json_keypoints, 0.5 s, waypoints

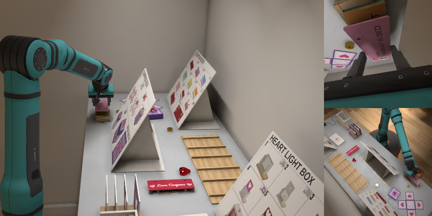R 464 585 62, 14 56 -82, -97 24 0, 57. Base. Camera 46 -1157 727, 36 86 -36, 93 -37 3
{"arm": {"points": [446.6, 517.9, 159.8, 500.9, 575.9, 62.1, 426.3, 594.5, 61.8]}, "base": [0.0, 0.0, 0.000]}

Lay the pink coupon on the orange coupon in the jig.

{"arm": {"points": [446.1, 515.0, 153.2, 494.8, 575.2, 55.9, 431.8, 590.9, 55.7]}}
